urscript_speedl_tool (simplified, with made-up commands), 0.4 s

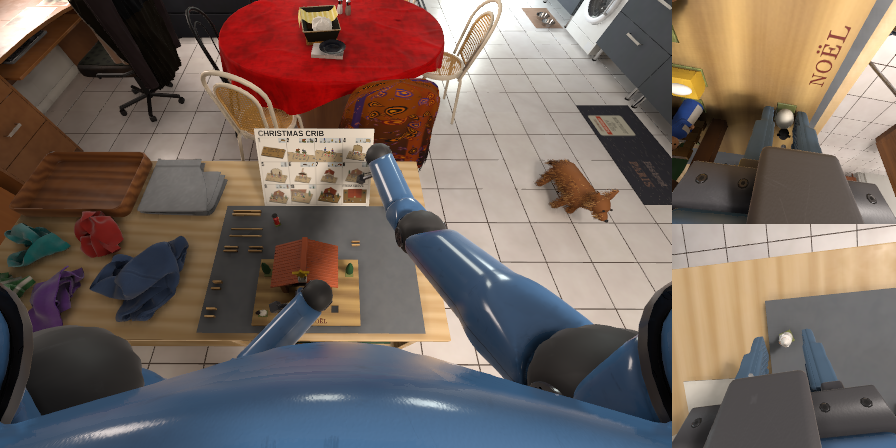R 213 780 566, 40 92 3, 8 0 -100, 41. L -123 864 178, -35 94 0, 0 0 -100, 24. Base. Head 0 60. Camera 910, 0 87 50, 100 0 0

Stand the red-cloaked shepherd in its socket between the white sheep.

right: speedl(in_tool([0.000, 0.000, 0.000, 0.00, 0.00, 0.00]), a=5)
right: rq_move(145)
left: speedl(in_tool([-0.034, -0.002, -0.104, 0.14, 0.12, -0.05]), a=5)
left: rq_move(189)
set_base([0.000, 0.000, 0.000])
set_head([0.00, 0.00])
